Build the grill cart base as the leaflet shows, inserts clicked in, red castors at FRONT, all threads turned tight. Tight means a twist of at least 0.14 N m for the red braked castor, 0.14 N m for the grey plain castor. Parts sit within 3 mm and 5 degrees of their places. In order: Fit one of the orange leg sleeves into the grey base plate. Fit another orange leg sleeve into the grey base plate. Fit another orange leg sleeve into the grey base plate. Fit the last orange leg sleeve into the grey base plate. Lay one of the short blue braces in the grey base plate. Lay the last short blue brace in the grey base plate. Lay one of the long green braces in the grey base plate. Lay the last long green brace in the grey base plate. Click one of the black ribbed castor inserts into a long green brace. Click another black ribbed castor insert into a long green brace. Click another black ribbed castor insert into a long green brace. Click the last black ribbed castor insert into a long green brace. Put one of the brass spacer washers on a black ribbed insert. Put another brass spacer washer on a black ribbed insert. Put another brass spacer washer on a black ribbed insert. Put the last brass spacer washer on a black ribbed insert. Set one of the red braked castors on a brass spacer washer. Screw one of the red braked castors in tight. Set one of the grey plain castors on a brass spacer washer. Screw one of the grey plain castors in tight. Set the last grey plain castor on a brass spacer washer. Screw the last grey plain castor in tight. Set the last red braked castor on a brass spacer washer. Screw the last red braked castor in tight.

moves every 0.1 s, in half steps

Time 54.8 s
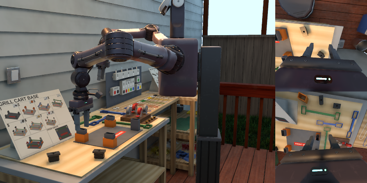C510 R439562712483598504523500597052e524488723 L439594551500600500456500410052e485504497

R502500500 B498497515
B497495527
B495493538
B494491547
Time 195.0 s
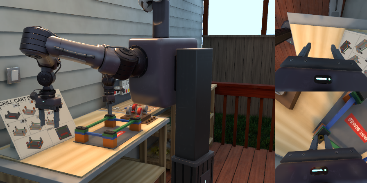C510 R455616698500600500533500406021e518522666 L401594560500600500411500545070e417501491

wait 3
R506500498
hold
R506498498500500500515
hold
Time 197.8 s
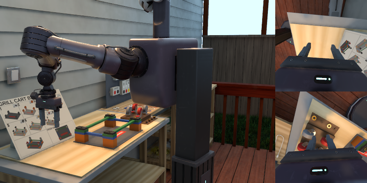C510 R515608737500600499512499401036e555518677 L402594560500600500411500545070e417501491

R577538547502508500500
R556564532502506500500
R535582518e451564491
R516572507e451558489
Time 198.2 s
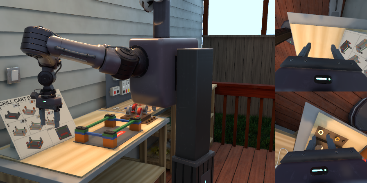C510 R528624745499600499507499400036e549528676 L402594560500600500411500545070e417501491

R504550498e463546489
R500528494e476530492
R500512494e482520493
R502502494e490510495
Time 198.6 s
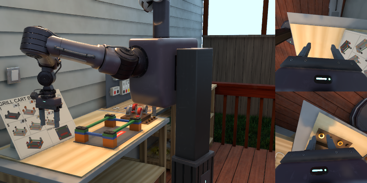C510 R528630746499600500507500400036e544535675 L402594560500600500411500545070e417501491

Re492506497
hold
hold
hold
hold
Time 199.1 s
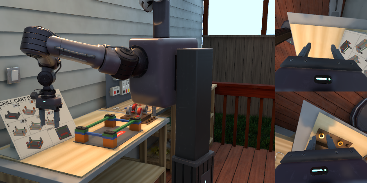C510 R528630746499600500507500400036e544535675 L402594560500600500411500545070e417501491

R501496492
R499496490
hold
hold
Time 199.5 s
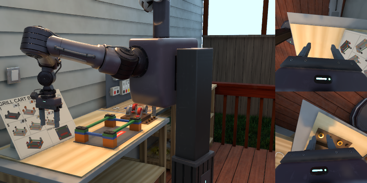C510 R528630745499600500507500400036e545534675 L402594560500600500411500545070e417501491

hold
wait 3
R502508494
R504518494500500498481
R502516494
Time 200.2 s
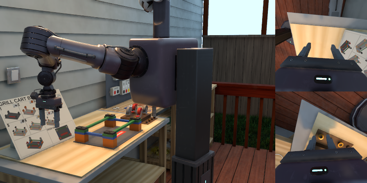C510 R528633745500600500507499400036e543537674 L402594560500600500411500545070e417501491

R502506496
hold
hold
hold
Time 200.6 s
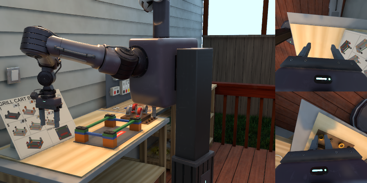C510 R528634745500600500507500400021e542538673 L402594560500600500411500545070e417501491

hold
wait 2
R501472492e513476509
R499446488e535450516
R494432470500502500500e565436520
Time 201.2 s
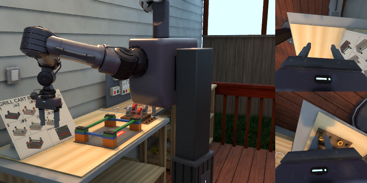C510 R528630745500600500507500400021e547532675 L401594560500600500411500545070e417501491

R485428453e577438513
R472442434e570454507
R460464415498498500500
R454480405
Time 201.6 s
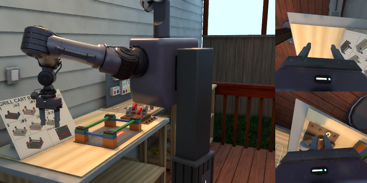C510 R522616732500600500506500400021e565521677 L402594560500600500411500545070e417501491

R452488403
R452492403
R455490401
R456490403
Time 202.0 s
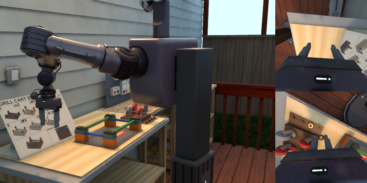C510 R512614711501600500507500400021e572520676 L402594560500600500411500545070e417500491

R456492405e490494503
R456492403
R454490403
R454490405
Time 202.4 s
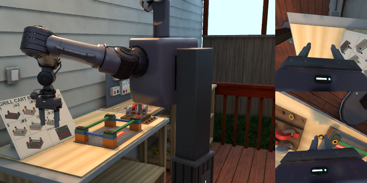C510 R502612690501600500507500400021e570520676 L402594560500600500411500545070e417500491

R454492407
R456492405e453494507
R456490405e444478504
R456490407e434470502
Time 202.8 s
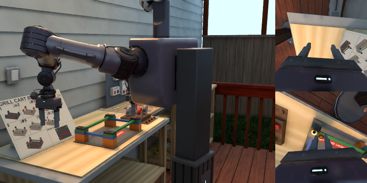C510 R491611669500600500507500400021e560518677 L402594560500600500411500545070e417500491

R456490405500500500500e426476497
R456490405e420484493
R456490407e417478486
R456492407500500502500e417484482
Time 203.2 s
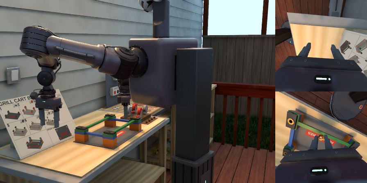C510 R481609648501600500507500400021e543513676 L401594560500600500411500545070e417501491

R456492405e412482474
R456490405e412478468
R456490407e414490462
R456490409e419500458
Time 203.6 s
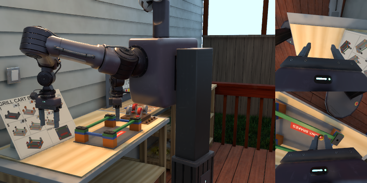C510 R471607627500600500507500400021e524509669 L401594560500600500411500545070e417500491

R458490411e421488451
R469496432e437484454
R483502457e462492469
R493504478
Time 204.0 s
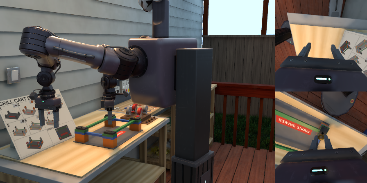C510 R463606611500600500507500400021e510507659 L401594559500600500411500545070e417500491

R499502492
R500502496
hold
hold
